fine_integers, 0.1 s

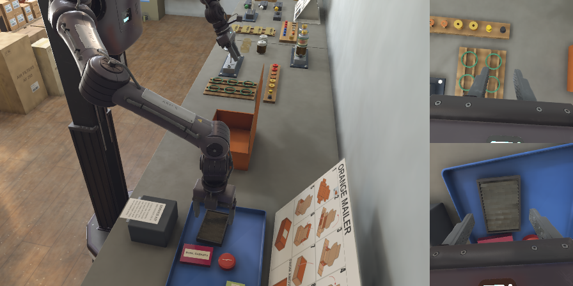R 518 -415 62, 0 0 -100, 100 -4 0, 91. L 439 384 208, 50 0 -87, 1 -100 0, 40. Base. Camera 656 -1054 851, -17 77 -62, 98 22 1
51798,-41458,6228,22657,21725,-46,9127,43907,38394,20774,-30330,-125,-8157,4012,0,0,0

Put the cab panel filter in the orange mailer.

51824,-41494,4956,22658,21723,-42,9127,43891,38411,20771,-30328,-126,-8162,4012,0,-2,-1
